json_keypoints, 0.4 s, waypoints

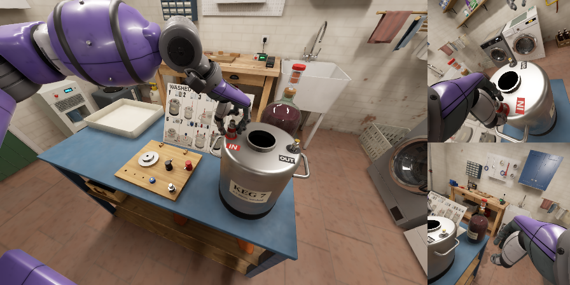R 435 -314 392, 17 32 -93, 97 10 21, 20, tips 15 29 125, 24 64 125, 6 64 125, -10 40 66. L 485 79 286, 0 1 -100, -60 80 0, 28, tips 14 -25 124, 24 -68 126, 6 -68 125, -10 -40 62. Base. Head 18 43. Camera 176 27 522, 70 23 -68, 32 -95 0
{"right": {"points": [414.4, -352.5, 503.9, 415.7, -316.1, 387.9, 454.6, -312.1, 396.5], "thumb": [15.4, 29.2, 124.6], "index": [23.7, 64.3, 125.2], "middle": [6.0, 64.3, 125.4], "ring": [-9.9, 40.3, 65.7]}, "left": {"points": [484.2, 78.0, 405.9, 470.3, 98.1, 286.0, 499.2, 59.2, 285.9], "thumb": [14.3, -24.6, 124.1], "index": [23.5, -67.8, 125.7], "middle": [5.9, -68.2, 124.9], "ring": [-10.1, -40.5, 61.7]}, "base": [0.0, 0.0, 0.000], "head": [0.322, 0.743]}

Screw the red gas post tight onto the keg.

{"right": {"points": [414.7, -352.6, 503.7, 416.0, -316.2, 387.6, 454.8, -312.3, 396.2], "thumb": [15.4, 29.0, 124.6], "index": [23.5, 64.7, 125.5], "middle": [6.0, 64.2, 125.4], "ring": [-9.9, 40.3, 65.8]}, "left": {"points": [483.8, 76.9, 405.9, 459.9, 80.4, 285.9, 507.5, 72.6, 285.9], "thumb": [14.6, -25.1, 124.3], "index": [23.5, -68.0, 125.7], "middle": [5.9, -67.7, 125.0], "ring": [-10.2, -40.5, 65.7]}, "base": [0.1, 0.0, 0.000]}
